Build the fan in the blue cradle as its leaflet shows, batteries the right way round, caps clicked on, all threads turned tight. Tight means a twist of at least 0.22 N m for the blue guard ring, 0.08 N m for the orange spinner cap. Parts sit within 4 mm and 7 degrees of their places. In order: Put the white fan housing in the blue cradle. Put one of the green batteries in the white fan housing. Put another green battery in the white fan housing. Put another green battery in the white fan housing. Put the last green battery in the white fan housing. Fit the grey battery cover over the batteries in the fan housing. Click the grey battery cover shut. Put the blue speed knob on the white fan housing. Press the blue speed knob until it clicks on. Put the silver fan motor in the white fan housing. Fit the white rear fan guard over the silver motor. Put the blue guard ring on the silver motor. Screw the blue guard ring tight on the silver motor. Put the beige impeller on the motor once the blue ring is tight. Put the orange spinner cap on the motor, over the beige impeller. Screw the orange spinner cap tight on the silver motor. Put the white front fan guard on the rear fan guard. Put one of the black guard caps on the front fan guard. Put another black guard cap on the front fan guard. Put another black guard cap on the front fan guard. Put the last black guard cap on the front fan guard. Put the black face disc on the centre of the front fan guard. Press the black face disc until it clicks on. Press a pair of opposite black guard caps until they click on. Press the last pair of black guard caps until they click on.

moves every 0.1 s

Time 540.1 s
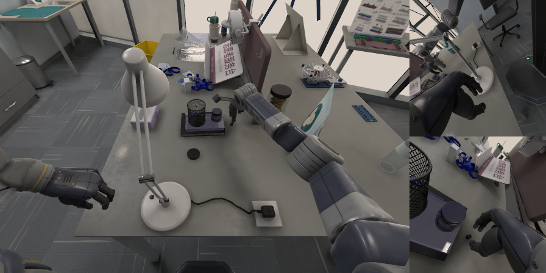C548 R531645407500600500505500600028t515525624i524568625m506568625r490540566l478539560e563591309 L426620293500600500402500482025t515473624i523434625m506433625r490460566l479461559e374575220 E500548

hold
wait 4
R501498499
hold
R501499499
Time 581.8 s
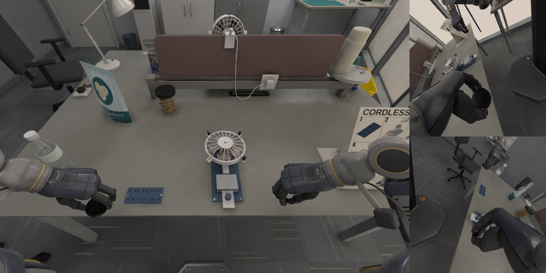C548 R550618298500600500402500519004t515535625i523554625m506554625r490543556l478542551e607612240 L426619293500600500402500482049t515486624i524421626m506422625r490457556l478459551e374572221 E500548

R461495535500505500500
R461495535501506500500t501509497
R461498534501506500500t501510497i499494498m500496499
R462501533501506500500t501511496m500496498e491489545
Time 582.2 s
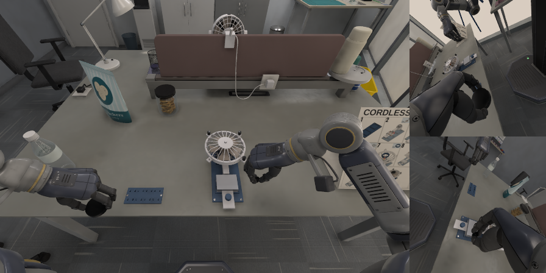C548 R533617313500600499404501526004t515536624i524554625m506555626r490543556l478542551e607607262 L426619293500600500402500482049t515486624i524421626m506422625r490457556l478459551e374572220 E500548

R462503533501506500500e488490542
R462505533501505501500t501510497e483493540
R462507534501505501500e479494537
R462508534501506500500e476494535
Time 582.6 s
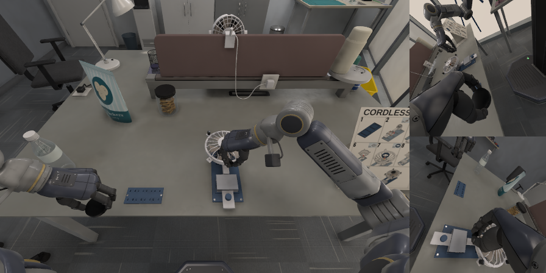C548 R517620328500600499406501534003t515536624i524554625m506554625r490543556l478542551e600603280 L426619293500600500402500482049t515486624i524421626m506422625r490457556l478459551e374572220 E500548

R462508534501506500500e474494533
R464509532501505501500e474495529 Lt500485498
R473513524501504501500
R484516515501503500500
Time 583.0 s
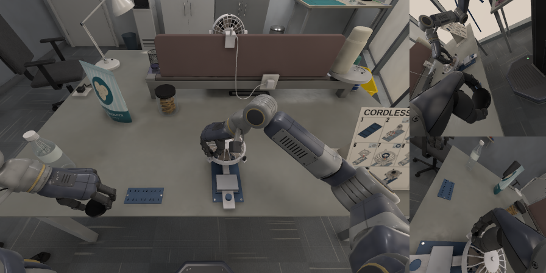C548 R504624339500600499408500539003t515536624i524554625m506554625r490543556l478542551e590601293 L426619293500600500402500482049t515486624i524421626m506421625r490457556l478459551e374572219 E500548

R494516506
R499513501t502508498i499495498m500497499
R501507499t501506498
hold
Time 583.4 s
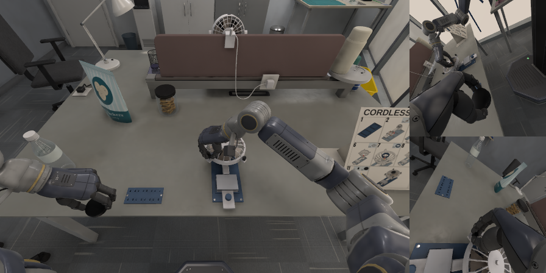C548 R502630341500600500409500541004t515535624i524554625m506555625r490543556l478542551e587603292 L426619293500600500402500482049t515486624i524421626m506421625r490457556l478459551e374572220 E500548

Rt501507498i499496498
hold
hold
R501502500501500501500
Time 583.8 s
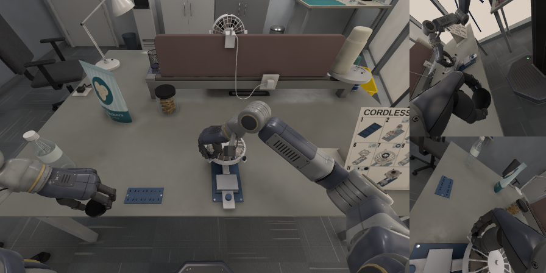C548 R502630341500600500409500541004t515535624i524554625m506554625r490543556l478542551e588603292 L426619293500600500402500482049t515486624i524421626m506421625r490457556l478459551e374572220 E500548

R501504501
R501503500
R501502499
R500503499
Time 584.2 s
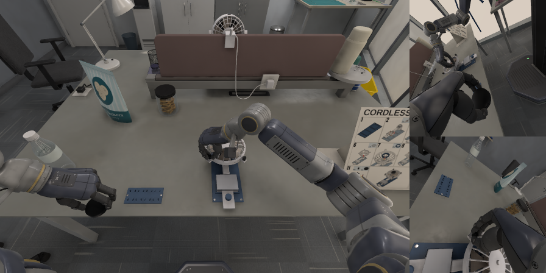C548 R502631341499600501409499541004t515535624i524554625m506554625r490543556l478542551e588604291 L426619293500600500402500482049t515486624i524421626m506421625r490457556l478459551e374572220 E500548

R500503499
R501502499
R501502499
hold
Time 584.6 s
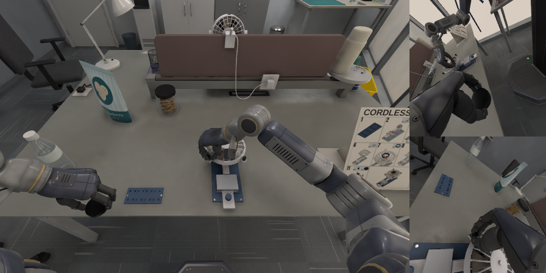C548 R502633341499600500409499541004t515535624i524554625m506554625r490543556l478542551e587605291 L426619293500600500402500482049t515486624i524421626m506421625r490457556l478459551e374572220 E500548

hold
hold
R501501500t501504499i499498499m500499499
R501502500t500499500i500499500m500499500
Rt500498500i500502500m500502500
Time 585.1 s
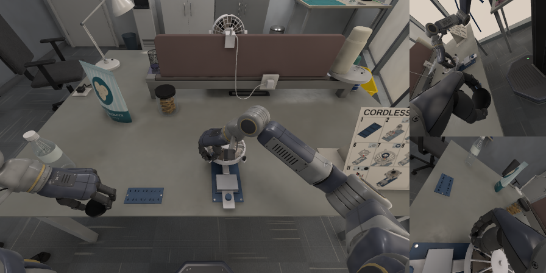C548 R502633342499600501409499541006t515534625i524554625m507555626r490543556l478542551e587605291 L426619293500600500402500482049t515486624i524421626m506421625r490457556l478459551e374572220 E500548

R501499499t500497500i500503500m500503500
R501494499t500497500i500504500m500505500
R501488499t500493500i500509500m500510500r500499502l500499501
R500481499t500495500i500509500m500509500r500498504l501497503
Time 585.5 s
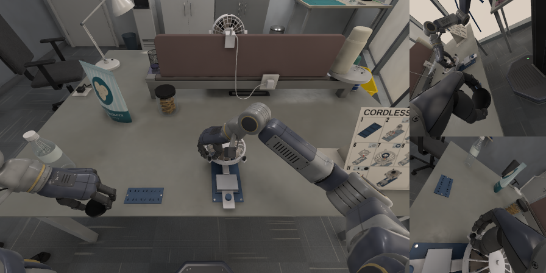C548 R502630342500600501409499541018t515529625i524561625m507562625r490542557l478541551e587604291 L426619293500600500402500482049t515486624i524421626m506421625r490457556l478459551e374572220 E500548

R500477499t500497500r500499503l500499504e501486510
R500484499r500499506l500499503
Rr500499505l500499505
Rr500499505
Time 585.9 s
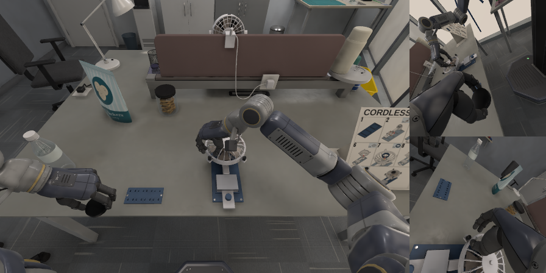C548 R502625342500600501409499541024t515527625i524566625m507566625r490540564l478539557e588601294 L426619293500600500402500482049t515486624i524421626m506421625r490457556l478459551e374572220 E500548

Rl501499504
Rr500500502
hold
R510495497500503500500 L511498506500499500500
R527488493500507500500 L529496519500497500500i498508499m501507499
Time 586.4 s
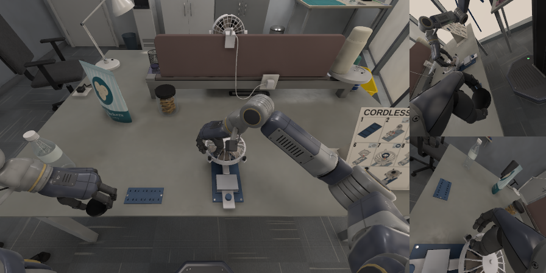C548 R503624341500600500409500542024t515527625i524566625m507566625r490540566l479539559e589601293 L428619294500600500402500482049t515486624i524421626m506421625r490457556l478459551e374572221 E500548

R540484490500510500500 L541494527500496500500e490492547
R546484489500511500500 L545493530500495500500
R547485489500511500500 L545493530500494500500
R546486488500511500500e524499472 L545493530501494500500e503488559
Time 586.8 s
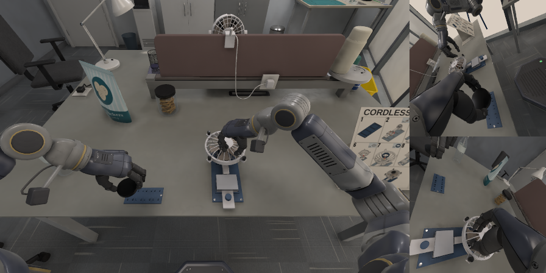C548 R522617337499600501417499556024t515527625i524566625m507566625r490540566l479539559e599602282 L446617307500600499403500475050t515486624i523421625m507421626r490457556l478459551e370568244 E500548

R546487488499512500500 L544493530501495500500e507486558
R548489488499512499500 L544494530501495500500e513487558
R548492488499512499500 L544498530501495500500e519489557
R547494488500512500500 L545501530501495500500e525491556
